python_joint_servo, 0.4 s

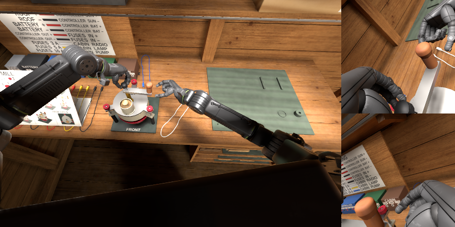R joints 23 34 -50 101 19 -19 95, 534 -16 1058, 17 90 -39, 98 -18 2, 26, tips 13 13 105, 13 66 105, 5 37 62, -9 34 56, -18 33 50. L joints 60 43 -67 96 68 -58 2, 559 122 1093, -2 1 -100, -69 73 2, 19, tips 13 -23 104, 19 -55 105, 5 -53 106, -9 -36 47, -18 -35 43. Torso joints 915. Base. Camera 120 -10 1568, 49 -7 -87, -15 -99 0
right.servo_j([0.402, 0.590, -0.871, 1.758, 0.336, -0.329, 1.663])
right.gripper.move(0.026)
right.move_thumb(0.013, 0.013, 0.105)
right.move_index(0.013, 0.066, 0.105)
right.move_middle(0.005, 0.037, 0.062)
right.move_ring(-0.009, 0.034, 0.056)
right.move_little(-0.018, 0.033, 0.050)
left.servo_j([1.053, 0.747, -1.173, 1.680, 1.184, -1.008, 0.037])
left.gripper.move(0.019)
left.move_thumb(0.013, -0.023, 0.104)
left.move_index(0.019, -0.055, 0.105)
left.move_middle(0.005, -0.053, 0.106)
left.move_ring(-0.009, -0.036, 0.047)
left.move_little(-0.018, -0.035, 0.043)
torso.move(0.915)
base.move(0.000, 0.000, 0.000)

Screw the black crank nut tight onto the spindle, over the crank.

right.servo_j([0.406, 0.482, -0.877, 1.676, 0.296, -0.338, 1.643])
left.gripper.move(0.004)
left.move_thumb(0.013, -0.035, 0.101)
left.move_index(0.019, -0.048, 0.103)
left.move_middle(0.005, -0.047, 0.104)
left.move_ring(-0.009, -0.035, 0.047)
